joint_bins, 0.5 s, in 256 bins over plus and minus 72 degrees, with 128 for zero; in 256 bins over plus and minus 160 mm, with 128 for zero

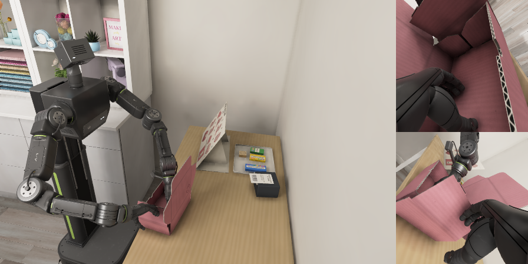R joints 23 54 -23 82 107 -54 -89, 552 -324 116, 44 16 -88, 27 92 30, 58, tips 13 5 104, 19 76 105, 4 74 105, -10 74 102, -23 75 92. L joints 65 -2 -98 49 78 -31 -9, 564 -129 15, 5 1 -100, -47 88 -1, 51, tips 11 -7 104, 17 -72 105, 3 -70 105, -11 -71 102, -23 -72 92. Torso joints 771. Base. Camera 944 -1018 979, -24 83 -50, 96 29 3

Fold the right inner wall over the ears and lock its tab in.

125 113 130 120 133 129 115 124 128 137 128 127 118 128 128 120 128 128 120 129 128 120 128 128 128 128 128 128 128 128 158 128 128 128 128 128 128 128 128 128 128 128 128 128 128 128 128 128 128 128
